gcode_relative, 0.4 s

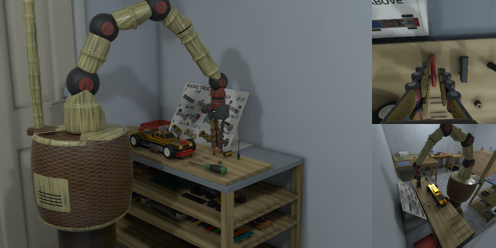R 478 -372 65, -1 0 -100, -32 -95 1, 14. Camera -1469 -1260 697, 85 46 -25, 47 -88 -1

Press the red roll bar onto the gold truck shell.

G91 G1 X0.0 Y0.0 Z0.0 A0.0 B0.0 C0.0 S0.0
